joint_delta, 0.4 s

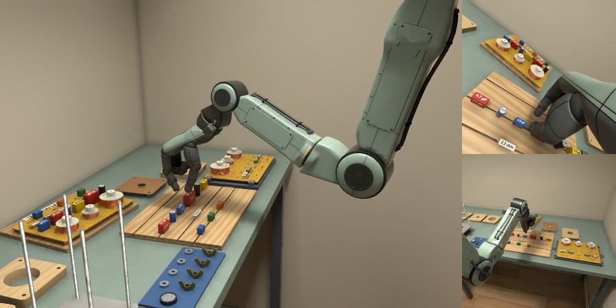R joints 6 7 111 5 -81 -8, 609 -14 83, 1 -1 -100, 100 6 1, 4, tips 20 40 148, 21 73 150, 8 52 90, -13 49 80. Torso joints 669. Camera 57 906 503, 39 -87 -30, -91 -41 -1

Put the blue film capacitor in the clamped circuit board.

R493496494499508508501t500501500i500500500m500500500r500500500
